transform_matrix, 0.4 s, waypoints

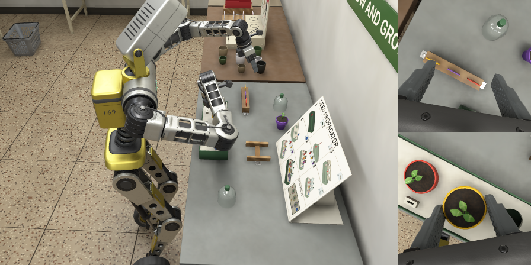R 366 68 117, 23 13 -96, 49 -87 0, 57. L 566 280 224, 37 4 -93, 10 -100 0, 80. Base. Camera 151 -1131 1065, 8 75 -66, 99 -12 -2
right matrix: 0.839 0.491 0.235 0.366 0.472 -0.871 0.135 0.068 0.271 -0.002 -0.963 0.117; gripper: 0.057
left matrix: 0.923 0.096 0.374 0.566 0.089 -0.995 0.036 0.280 0.375 0.000 -0.927 0.224; gripper: 0.080
base: 0.000 0.000 0.000

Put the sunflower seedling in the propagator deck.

right matrix: 0.839 0.491 0.235 0.366 0.472 -0.871 0.135 0.067 0.271 -0.003 -0.963 0.093; gripper: 0.054
left matrix: 0.923 0.096 0.374 0.567 0.089 -0.995 0.036 0.280 0.375 0.000 -0.927 0.224
